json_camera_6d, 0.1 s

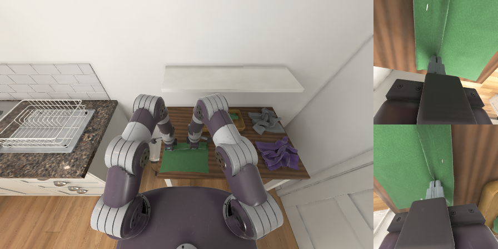R 44 149 896, 0 57 82, -1 -82 57, 2. L -106 160 900, -1 58 81, -1 81 -58, 2. Base. Head 0 52. Camera 836, 0 -61 -79
{"right": {"position": [0.044, 0.149, 0.896], "rotation": [-1.000, 0.006, -0.004, -0.007, -0.822, 0.570], "gripper": 0.002}, "left": {"position": [-0.106, 0.160, 0.900], "rotation": [1.000, 0.012, 0.006, -0.006, 0.812, -0.583], "gripper": 0.002}, "base": [0.000, 0.000, 0.000], "head": [0.001, 0.908]}

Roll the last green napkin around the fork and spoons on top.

{"right": {"position": [0.044, 0.149, 0.896], "rotation": [-1.000, 0.005, -0.004, -0.007, -0.822, 0.569], "gripper": 0.000}, "left": {"position": [-0.105, 0.160, 0.900], "rotation": [1.000, 0.012, 0.006, -0.007, 0.812, -0.583], "gripper": 0.000}, "base": [0.000, 0.000, 0.000], "head": [0.001, 0.908]}
